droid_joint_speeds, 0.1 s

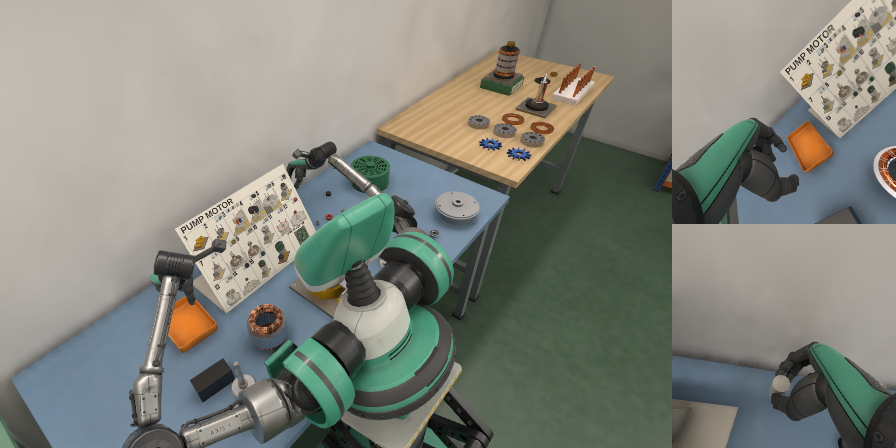R joints 84 46 -35 64 -115 70 -155, 740 -365 103, 11 40 -91, 97 -24 1, 21, tips 16 28 124, 24 64 125, 6 64 125, -10 41 57, -22 41 52. L joints 150 74 -92 121 97 -88 39, 468 241 260, -1 0 -100, -99 17 1, 23, tips 15 -20 124, 15 -73 125, 6 -43 74, -10 -40 66, -21 -39 59. Torso joints 110. Base. Camera -251 486 1056, 50 -55 -66, -76 -65 -3

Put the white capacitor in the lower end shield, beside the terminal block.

[-0.24, 0.54, 0.23, 0.85, 0.41, 0.33, 0.13, 0.94, -0.005, 0.014, -0.004, 0.000, 0.000, 0.000, 0.000, 0.000, 0.000, 0.000, 0.000, 0.000, -0.006, 0.017, -0.016, 0.00, 0.01, 0.00, 0.00, 0.00, 0.00, -0.01, 0.76, 0.000, 0.000, 0.000, 0.000, 0.000, 0.000, 0.000, 0.000, 0.000, 0.000, 0.000, 0.000, 0.000, 0.000, 0.000, 0.001, 0.000, 0.000, 0.00]
